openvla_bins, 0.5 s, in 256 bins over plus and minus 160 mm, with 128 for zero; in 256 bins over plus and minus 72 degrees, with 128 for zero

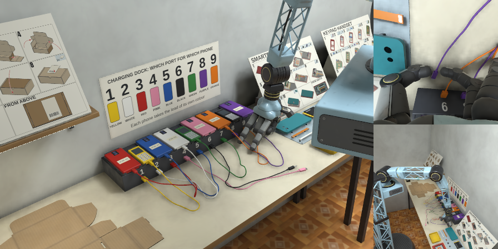R 320 44 1554, -4 85 52, -71 35 -61, 18, tips 0 -22 158, 30 124 157, 0 20 160, -30 125 156. Base. Camera 822, -8 -87 -48

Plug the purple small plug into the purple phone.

128 132 130 128 128 128 33 128 127 129 128 128 128 128 128 128 128 128 128 128 128 128
